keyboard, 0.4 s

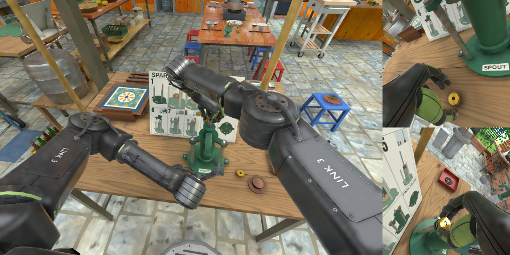R 70 435 444, 0 100 -1, 98 0 -19, 18, tips 16 31 124, 24 63 125, 6 66 125, -10 42 56, -22 42 51. L -38 586 250, 1 100 1, 48 1 -88, 46, tips 15 -16 125, 24 -77 126, 6 -77 126, -10 -40 66, -22 -39 59. Base. Camera 629, 0 74 67, 100 0 0

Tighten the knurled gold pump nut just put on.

R> r5 s1 z10 thumb -2 -34 11 index 3 20 5 middle 1 19 6 ring 0 -1 1 L> x1
